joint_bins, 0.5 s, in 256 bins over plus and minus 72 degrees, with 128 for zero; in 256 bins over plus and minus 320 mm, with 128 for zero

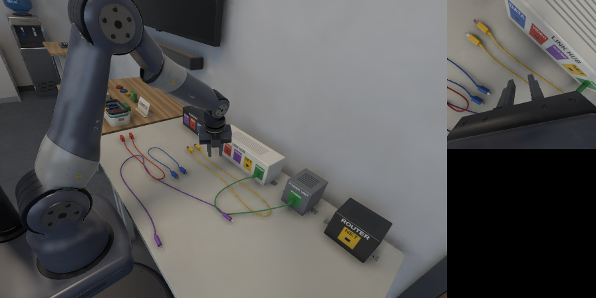R joints -3 31 91 11 45 -61, 539 51 89, 21 14 -97, 83 -55 10, 30. Torso joints 389. Base. Camera 95 -448 550, 58 60 -55, 76 -65 10

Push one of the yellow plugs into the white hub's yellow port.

102 133 122 131 128 108 69 128 128 128 128
